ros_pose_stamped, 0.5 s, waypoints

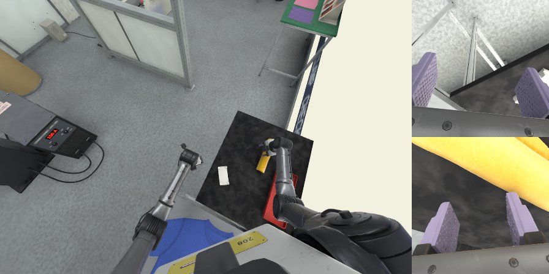R 332 -461 72, 15 15 -98, -98 12 -13, 58. L 380 12 117, 0 0 -100, 0 -100 0, 94. Base. Camera 213 -17 955, 34 -11 -93, -31 -95 0
right_pose: {position: {x: 0.3316, y: -0.4605, z: 0.0716}, orientation: {x: -0.664, y: 0.740, z: 0.006, w: 0.106}}
right_gripper: {position: 0.0577}
left_pose: {position: {x: 0.3805, y: 0.0122, z: 0.1167}, orientation: {x: -1.000, y: 0.000, z: 0.000, w: 0.001}}
left_gripper: {position: 0.0940}
base: {forward: 0.0000, left: 0.0000, turn_left: 0.000}

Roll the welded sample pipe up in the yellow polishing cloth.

right_pose: {position: {x: 0.3258, y: -0.4659, z: 0.0656}, orientation: {x: -0.664, y: 0.740, z: 0.006, w: 0.106}}
left_pose: {position: {x: 0.3795, y: 0.0114, z: 0.1164}, orientation: {x: -1.000, y: 0.000, z: 0.000, w: 0.000}}
base: {forward: 0.0001, left: 0.0000, turn_left: 0.000}
